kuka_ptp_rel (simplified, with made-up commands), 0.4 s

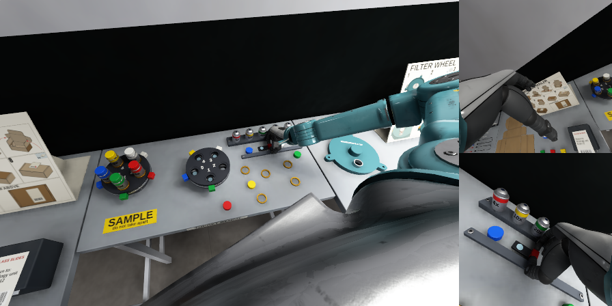R joints 62 77 -105 105 11 -34 107, 410 -419 3, 7 16 -98, 92 -38 0, 7, tips 18 31 106, 19 62 108, 7 44 71. L joints 108 58 -50 97 80 -112 33, 446 351 529, 0 0 -100, -100 0 0, 96, tips 15 12 123, 21 -106 124, 4 -106 125. Torso joints 391. Base. Head -31 54. Camera 105 -38 589, 51 -31 -81, -52 -85 0

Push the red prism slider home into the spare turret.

R: PTP_REL {A1 0.18, A2 0.18, A3 0.02, A4 0.25, A5 0.30, A6 -0.10, A7 -0.31}
R: GRIP(0.0)
R: SET_middle({middle_x 0.0, middle_y 0.1, middle_z -2.6})
